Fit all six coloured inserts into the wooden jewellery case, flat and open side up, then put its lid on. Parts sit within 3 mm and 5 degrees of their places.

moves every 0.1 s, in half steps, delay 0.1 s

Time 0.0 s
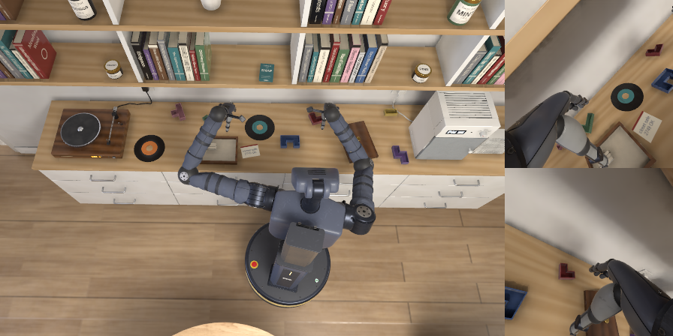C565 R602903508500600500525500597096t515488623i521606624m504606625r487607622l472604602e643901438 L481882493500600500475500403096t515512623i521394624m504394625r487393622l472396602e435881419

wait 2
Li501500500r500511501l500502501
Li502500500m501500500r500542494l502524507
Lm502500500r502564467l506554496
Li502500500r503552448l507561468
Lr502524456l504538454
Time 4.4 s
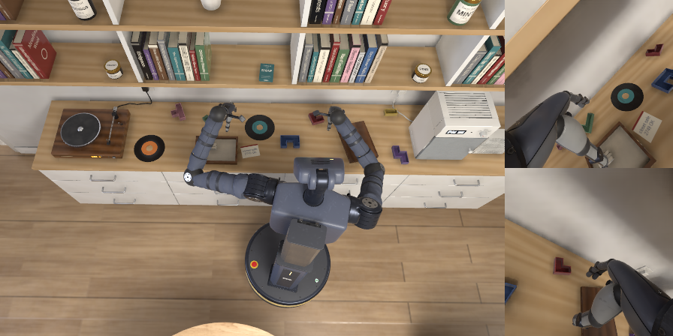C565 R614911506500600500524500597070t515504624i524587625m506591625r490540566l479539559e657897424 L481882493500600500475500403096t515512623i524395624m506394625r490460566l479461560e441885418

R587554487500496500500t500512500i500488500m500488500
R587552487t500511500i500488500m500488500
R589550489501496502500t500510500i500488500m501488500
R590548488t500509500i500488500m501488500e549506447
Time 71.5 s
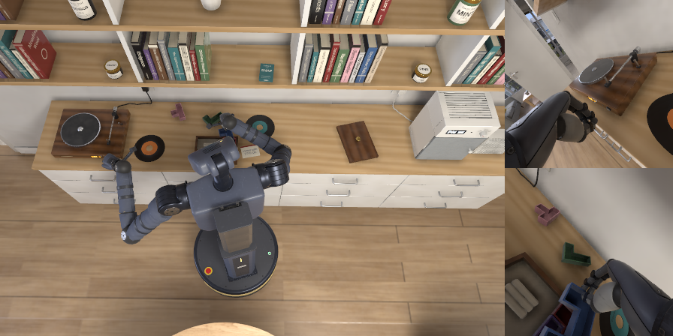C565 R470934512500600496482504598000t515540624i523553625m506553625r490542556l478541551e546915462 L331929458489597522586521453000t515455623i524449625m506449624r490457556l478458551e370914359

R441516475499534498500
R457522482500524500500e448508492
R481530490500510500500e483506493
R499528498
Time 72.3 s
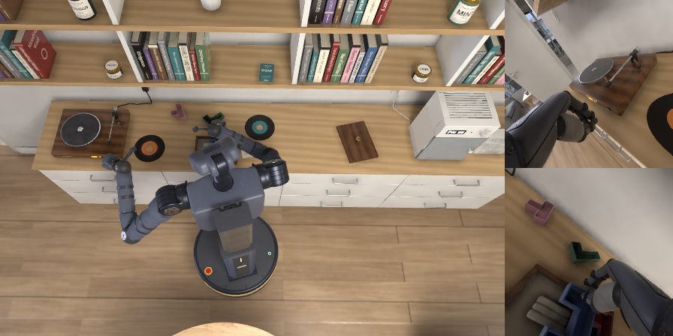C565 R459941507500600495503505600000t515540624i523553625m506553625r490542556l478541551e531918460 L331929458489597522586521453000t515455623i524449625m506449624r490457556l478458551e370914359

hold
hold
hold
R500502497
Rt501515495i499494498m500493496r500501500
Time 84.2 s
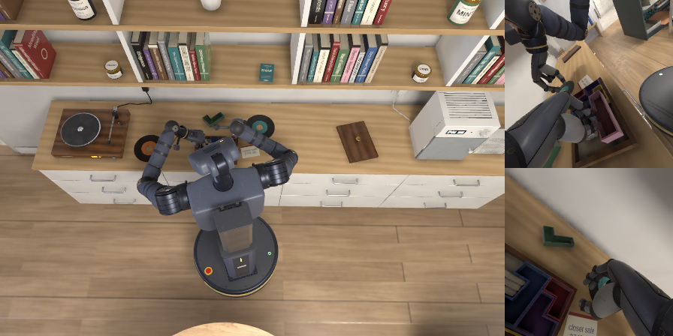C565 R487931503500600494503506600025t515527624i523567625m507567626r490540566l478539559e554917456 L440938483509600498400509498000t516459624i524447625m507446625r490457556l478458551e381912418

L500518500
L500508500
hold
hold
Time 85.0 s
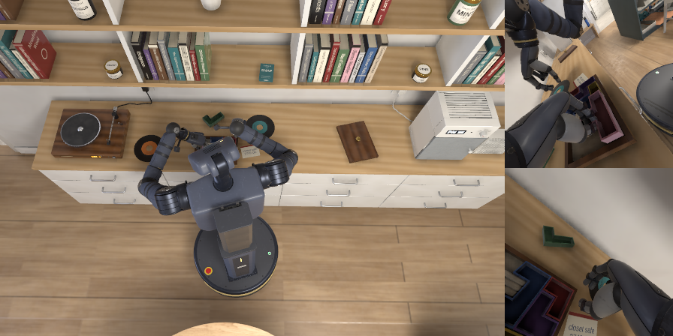C565 R486931503500600494503506600025t515527624i523567625m507567626r490540566l478539559e554917456 L440943483509600499400509499000t516459624i524447625m507446625r490457556l478458551e381913417

L503510503500498500500t503484494i498508497m499509495
L507506505500496500500
L505506503
L500508500
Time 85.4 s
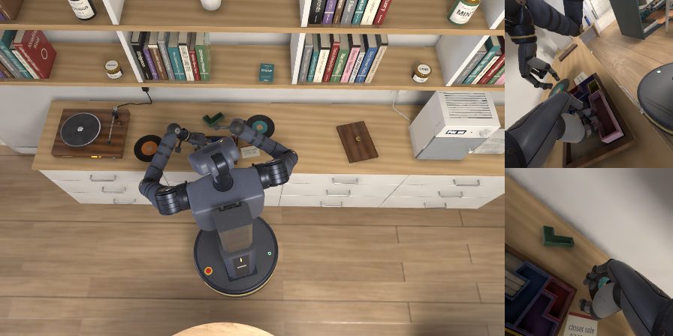C565 R486931503500600494503506600025t515527624i523567625m507567626r490540566l478539559e554917456 L440945484509600499400509498000t516459624i525447625m507446625r490457556l478458551e382914417

L499516498
L499522498
L499514498
hold
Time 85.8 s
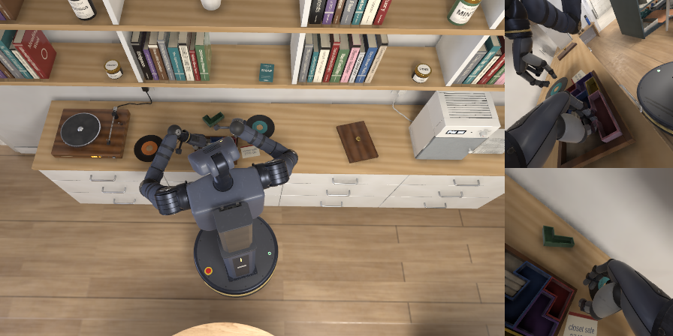C565 R486931503500600494503506600025t515527624i523567625m507567626r490540566l478539559e554917456 L440949484509600499400509498000t516459624i525446625m507446625r490457556l478458551e383915416

L500500500
L500500500
Lt502488496i498506498m499507497
L500502500t501496499i499502499m499502499
L500504500t500501500i500499500m500499500
L500504500t500502500i500498500m500498500
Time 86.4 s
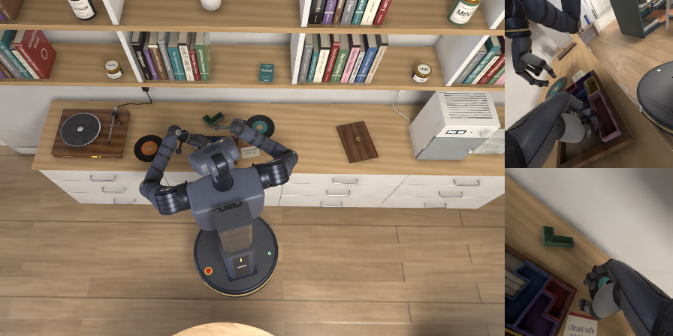C565 R486931503500600494503506600025t515527624i523567625m507567626r490540566l478539559e554917456 L440949484509600499400509498000t516460625i525446626m507445625r490457556l478458551e383915416

L500502500t500503500i500497500m501497500
L500502500t500504500i500496500m500496500
Lt500505500i500496500m500496500r500502504l500502504
Lm499498500r500501503l500501503
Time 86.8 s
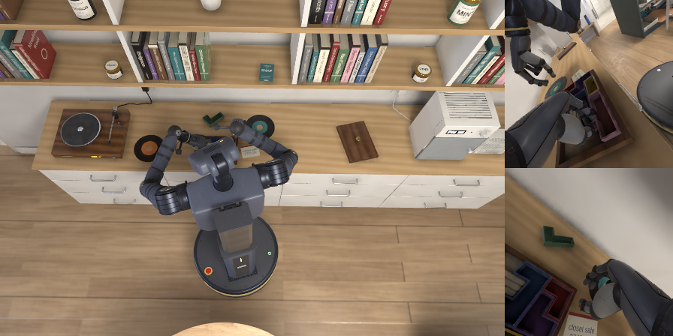C565 R486931503500600494503506600025t515527624i523567625m507567626r490540566l478539559e554917456 L440950484509600499400509498007t516464625i525442626m507441625r490457556l478458551e383915416

Lt499502500i499499500r500502507l501502506
Lr500501504l501500503
Rt500497500i500502501m500502500 Lr500500504l500500503
R510500499t500492500i500507501m500507500 L500494500r500500502l500500502
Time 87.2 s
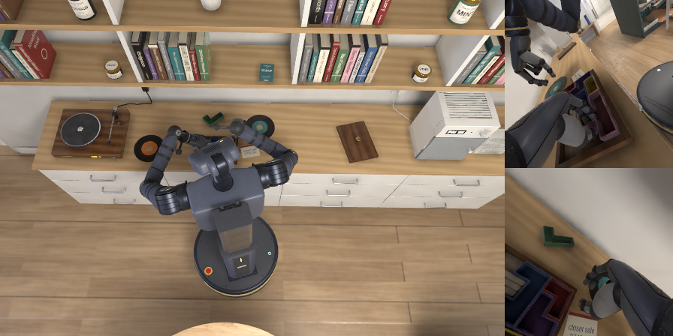C565 R486931503500600494503506600025t515527624i523567625m507567626r490540566l478539559e554917456 L440950484509600499400509498011t515466625i524440626m507440625r490459562l479460557e383915416

R523498496i500507500m500507500 L500486500r500500502
R544498493 L501466502r500500502
R564498492 L504442507500498500500r500500502l501500501
R577496488 L512428529500494500500r500501501
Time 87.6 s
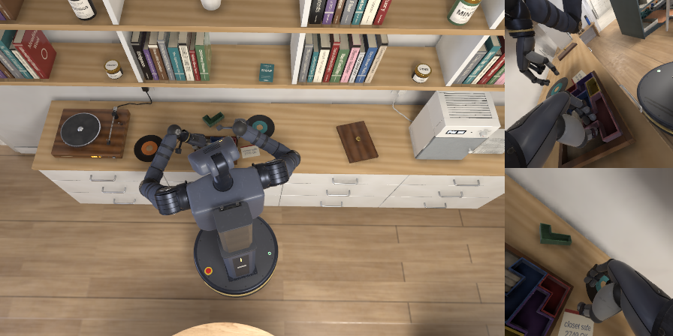C565 R493931502500600494503506600040t515519624i523574625m507574626r490540566l478539559e563916453 L440944484509600499400509497011t515467625i524440626m506440625r490459565l478460558e382913418

R582496487 L523424551500488500500r500501501
R579496490 L532432570500482500500l500501501
R574494491e576466463 L536444580498480501500
R557494493e560468471 L537454588498476501500
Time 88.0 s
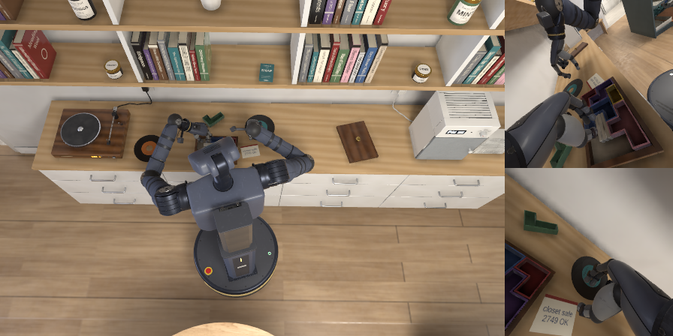C565 R511930500500600494503506600040t515519624i523575625m507574626r490540566l478539559e580910445 L446929496509600499401509487011t515467625i524440626m506440625r490460566l479461559e388906431

R537494494 L538460592501472502500
R517496495 L538468592501468502500
L536474590501464502500
L534482584501464502500
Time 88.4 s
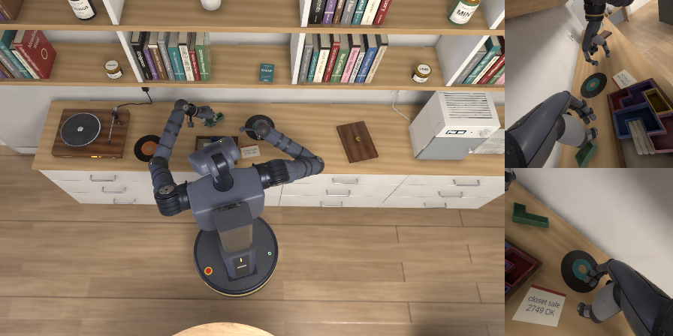C565 R518929499500600494503506600040t515519624i523575625m507574626r490540566l478539559e585907442 L453921514508600500405507469011t515467625i524440626m506440625r490460566l479461560e396900441

L532486576503464503500
L527492567503462503500
R500500500 L523496560501462502500
L518498554501462502500
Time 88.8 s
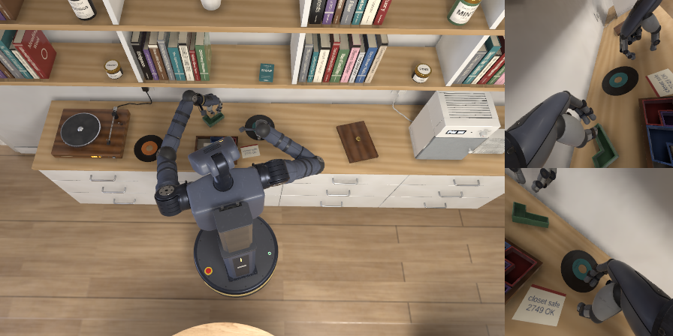C565 R518929499500600494503506600040t515519624i523575625m507574626r490540566l478539559e585907442 L460918533506600502419506441011t515467625i524440626m506440625r490460566l479461560e408891450

L515500548501462502500e517476514
L513502539501464502500e506472513
L509502535501464502500e505474512
L507500529501462502500e506476510
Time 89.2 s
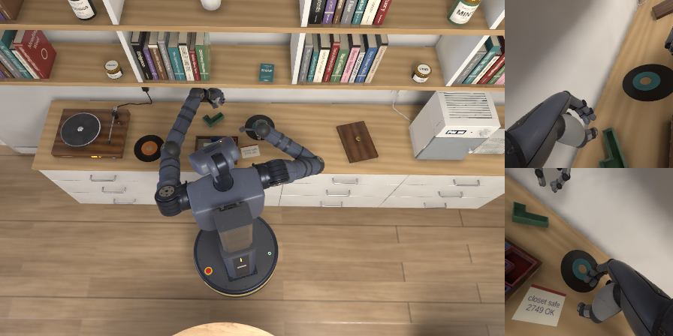C565 R518929499500600494503506600040t515519624i523575625m507574626r490540566l478539559e585907442 L463918542504600503438505422011t515467625i524440626m506440625r490460566l479461560e412885453

L504500526501462502500e506476510
L501500520500464500500e505478509
L499502514500464500500e502480509
L498502510500464500500e504480510
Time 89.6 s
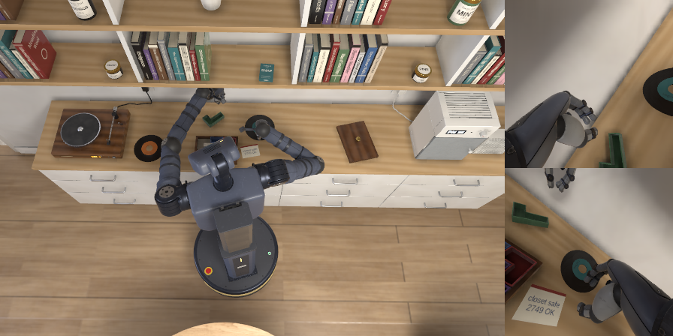C565 R518929499500600494503506600040t515519624i523575625m507574626r490540566l478539559e585907442 L464918547503600503459504409011t515467625i524440626m506440625r490460566l479461560e413881455

L497504505498464501500e504480507
L496508501498462501500e507482508
L494508500498462501500e508482506
L493510495500464500500e502482506
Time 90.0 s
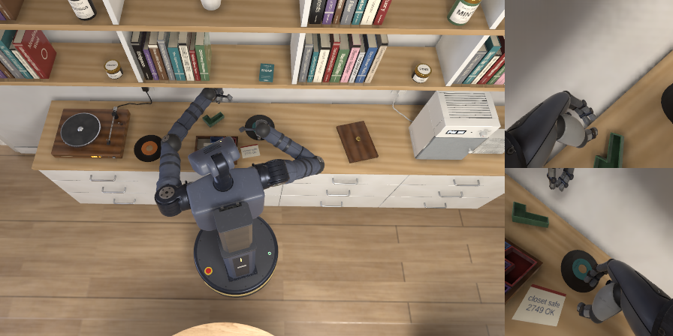C565 R518929499500600494503506600040t515519624i523575625m507574626r490540566l478539559e585907442 L463919549501600503490503401011t515467625i524440626m506440625r490460566l479461560e414876457

L491510492500464500500e502484506
L489514488497464500500e503484503
L491516484497464500500e507486505
L491518481497464500500e507494502
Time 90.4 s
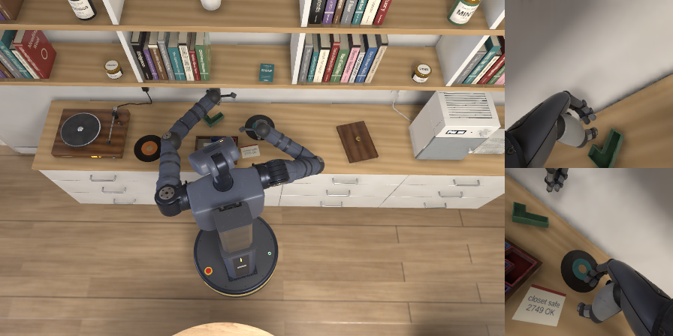C565 R518929499500600494503506600040t515519624i523575625m507574626r490540566l478539559e585907442 L461922547501600503514502401011t515467625i524440626m506440625r490460566l479461560e414873458

L489522478497464500500
L486526475498464501500
L486532472498464501500
L486540469497462500500
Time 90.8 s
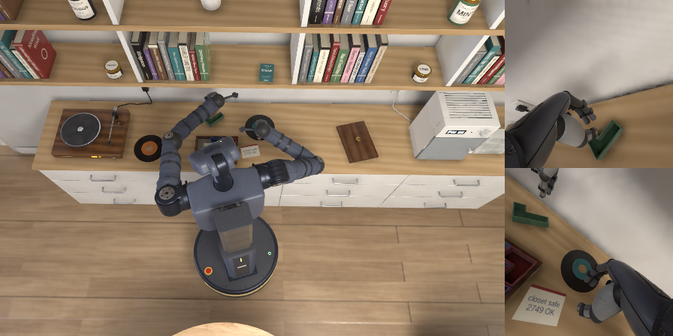C565 R518929499500600494503506600040t515519624i523575625m507574626r490540566l478539559e585907442 L458927542500600501543501410011t515467625i524440626m506440625r490460566l479461560e416875457

L487548467497464500500
L489558472499472498500
L494562484500482500500
L496548493
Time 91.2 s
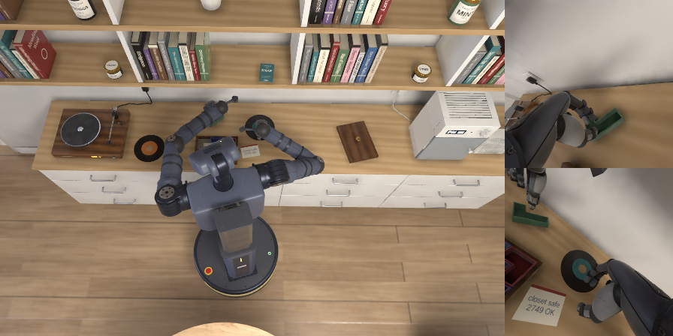C565 R518929499500600494503506600040t515519624i523575625m507574626r490540566l478539559e585907442 L456939536501600500563500423011t515467625i524440626m506440625r490460566l479461560e418882455

L500528497
L499512498
hold
hold
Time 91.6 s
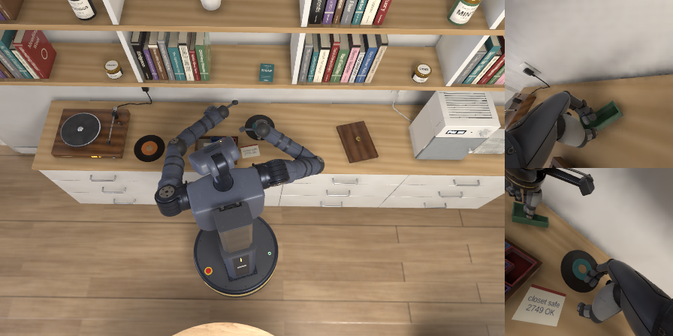C565 R518929499500600494503506600040t515519624i523575625m507574626r490540566l478539559e585907442 L456944535500600500565500424011t515467625i524440626m506440625r490460566l479461560e419884455

hold
L501510502
L500522503500498500500
L501528502
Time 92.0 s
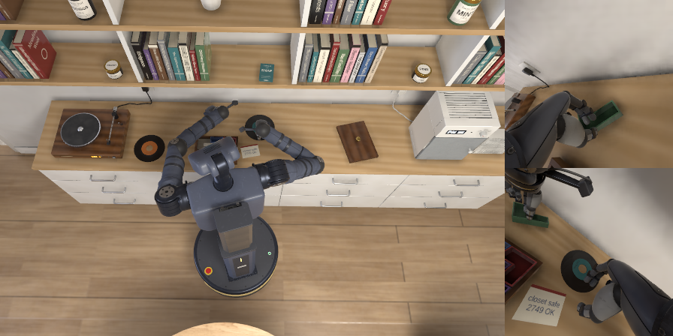C565 R518929499500600494503506600040t515519624i523575625m507574626r490540566l478539559e585907442 L456947535500600500565500424011t515467625i524440626m506440625r490460566l479461560e420885454

L500526500e510504499
L500520500
L500514500
hold
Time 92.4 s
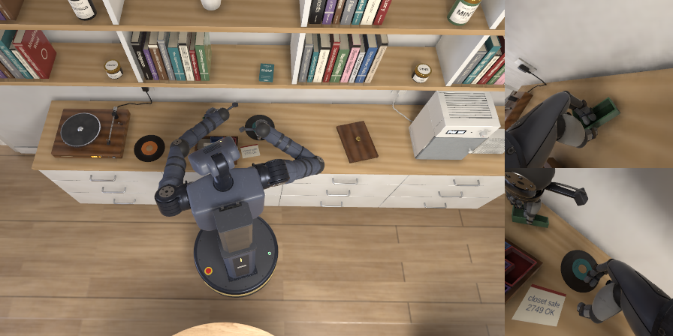C565 R518929499500600494503506600040t515519624i523575625m507574626r490540566l478539559e585907442 L456951535500600500565500424011t515467625i524440626m506440625r490460566l479461560e422885454

hold
hold
Lt500494500i500506500m500504501
hold
Lt500494500i500506500m500505500
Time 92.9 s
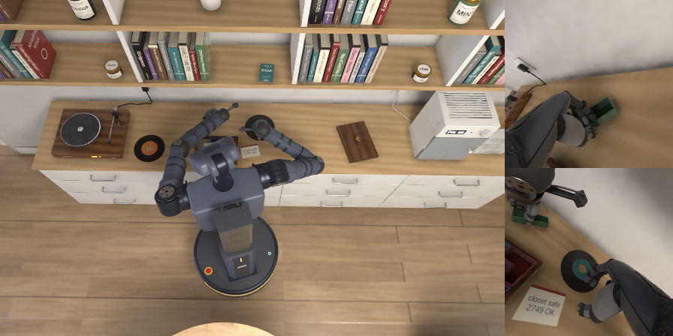C565 R518929499500600494503506600040t515519624i523575625m507574626r490540566l478539559e585907442 L456952535500600500565500424004t515463625i524444626m506443626r490460566l479461560e422886454

Lt500494499i500505499m500506499
Lt501494498i499504499m500503499r500500499l500500499
Lt501489495i498506497m499504497r500500497l501500498
L500494500t502484493i498508496m499506496l501500497
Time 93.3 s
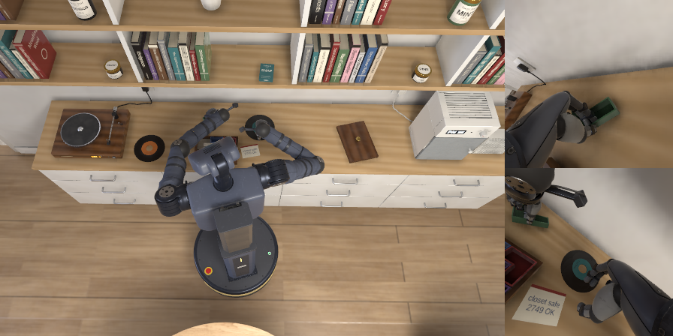C565 R518929499500600494503506600040t515519624i523575625m507574626r490540566l478539559e585907442 L456952535500600500565500424000t515461624i524447626m506446625r490460565l479461559e422886454

L500486500i498507497r500500497
L500468500m500507497r500500497l501500497
L500444500r500500497
L497432500t502486495i498509497r500500497l501499498
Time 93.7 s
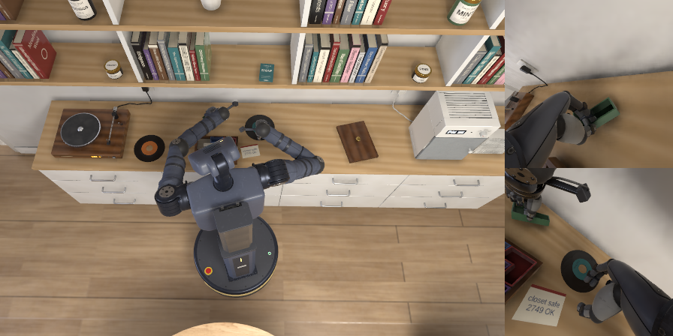C565 R518929499500600494503506600040t515519624i523575625m507574626r490540566l478539559e585907442 L456945535500600500565500424000t515459624i523446625m507446625r490460561l479461555e420883455

L500434500r500500497l500500498
L500454500
L500478500i499508497r500499497l500500498
hold
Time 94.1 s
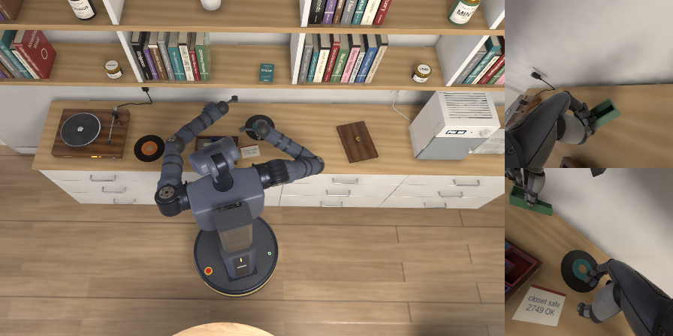C565 R518929499500600494503506600040t515519624i523575625m507574626r490540566l478539559e585907442 L456935535500600500565500424000t515460624i523447626m507446625r490460558l479461553e417879456

hold
Lr499499499l500499499
L500498500500504500500
L498498501500508500500
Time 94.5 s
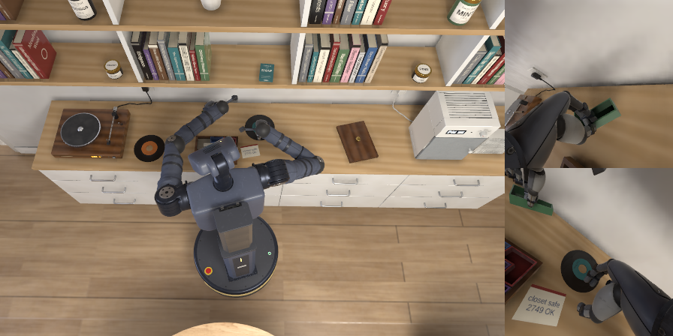C565 R518929499500600494503506600040t515519624i523575625m507574626r490540566l478539559e585907442 L456935535500600500565500424000t515460624i524447626m507446625r490459557l479460552e417879456

L498496504500516500500r500498499l500499499
L497496505501526502500e469490498
L497496505503534500500
L495498504503536500500
